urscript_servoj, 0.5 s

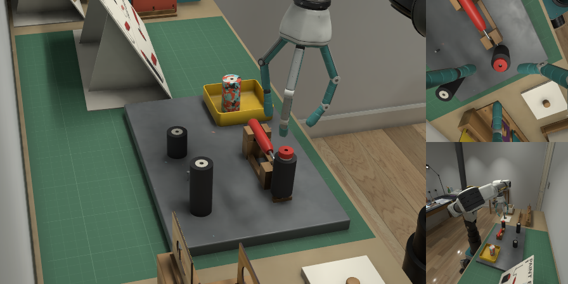R joints 126 31 -96 115 -70 83 146, 404 4 191, 13 7 -99, -47 88 1, 68, tips 0 -41 199, 36 20 199, -34 20 199. Torso joints 269. Camera 825 937 831, -25 -79 -56, -96 28 2
servoj([2.1935, 0.5377, -1.6670, 2.0155, -1.2236, 1.4526, 2.5427])
rq_move(156)
set_thumb([0.000, -0.041, 0.199])
set_index([0.036, 0.020, 0.199])
set_middle([-0.034, 0.020, 0.199])
set_torso([0.269])

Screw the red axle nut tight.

servoj([2.3165, 0.6385, -1.5681, 2.1335, -1.2825, 1.3968, 2.6178])
rq_move(151)
set_thumb([0.000, -0.042, 0.199])
set_index([0.037, 0.021, 0.199])
set_middle([-0.036, 0.021, 0.199])
set_torso([0.270])
